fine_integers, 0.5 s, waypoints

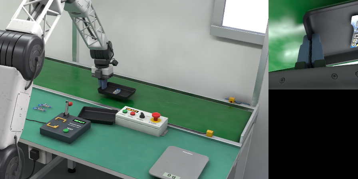R 575 767 40, 6 -7 -100, 71 -70 10, 2. Camera 38 -1099 922, 32 85 -42, 94 -33 6
57541,76712,4041,28168,11716,480,213

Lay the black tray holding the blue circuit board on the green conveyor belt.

57801,76930,1952,28177,11719,539,0
